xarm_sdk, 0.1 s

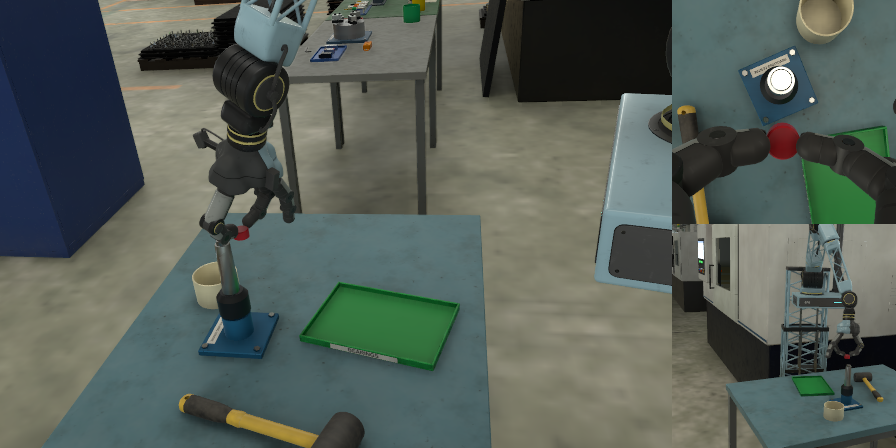R 733 29 1096, 29 -7 -95, -21 -98 1, 19, tips 0 -23 158, 30 95 176, 0 20 161, -30 94 176. Camera 171 773 1591, 40 -78 -48, -91 -41 -9
arm.set_servo_cartesian([733.4, 28.6, 1095.5, 179.6, -17.4, -11.8])
arm.set_gripper_position(106)
arm.move_thumb(0.0, -22.7, 158.3)
arm.move_index(30.3, 94.8, 176.3)
arm.move_middle(0.0, 19.6, 160.8)
arm.move_ring(-30.3, 94.3, 176.2)

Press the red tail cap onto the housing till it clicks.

arm.set_servo_cartesian([750.3, 32.7, 1095.5, 179.8, -17.6, -11.8])
arm.set_gripper_position(23)
arm.move_thumb(0.0, -14.0, 154.1)
arm.move_index(30.3, 94.7, 176.4)
arm.move_middle(0.0, 5.6, 153.8)
arm.move_ring(-30.3, 95.3, 176.3)
